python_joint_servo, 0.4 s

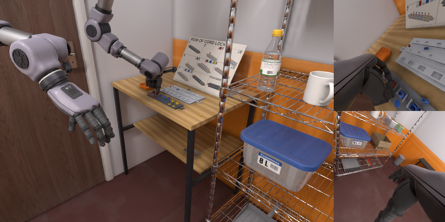R joints -58 0 137 0 -42 0, 167 -271 969, 0 0 -100, 100 0 0, 96, tips 15 -12 123, 26 105 124, 5 106 125, -16 106 122, -40 102 103. L joints -35 -1 98 -28 -90 136, 88 364 826, -1 0 -100, 64 -77 -1, 0, tips 15 -38 109, 21 -51 111, 5 -44 66, -12 -41 59, -27 -38 54. Torso joints 638. Base. Camera 524 -649 1273, -31 83 -45, 94 34 -1
right.servo_j([-1.010, -0.001, 2.393, -0.001, -0.737, 0.000])
right.gripper.move(0.096)
right.move_thumb(0.015, -0.012, 0.123)
right.move_index(0.026, 0.105, 0.124)
right.move_middle(0.005, 0.106, 0.125)
right.move_ring(-0.016, 0.106, 0.122)
right.move_little(-0.040, 0.102, 0.103)
left.servo_j([-0.603, -0.012, 1.711, -0.491, -1.568, 2.381])
left.gripper.move(0.000)
left.move_thumb(0.015, -0.038, 0.109)
left.move_index(0.021, -0.051, 0.111)
left.move_middle(0.005, -0.044, 0.066)
left.move_ring(-0.012, -0.041, 0.059)
left.move_little(-0.027, -0.038, 0.054)
torso.move(0.638)
base.move(0.000, 0.000, 0.000)

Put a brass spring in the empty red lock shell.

left.servo_j([-0.597, -0.011, 1.694, -0.491, -1.557, 2.387])
left.move_thumb(0.016, -0.043, 0.107)
left.move_index(0.021, -0.047, 0.108)
left.move_ring(-0.011, -0.041, 0.059)
left.move_little(-0.027, -0.039, 0.054)
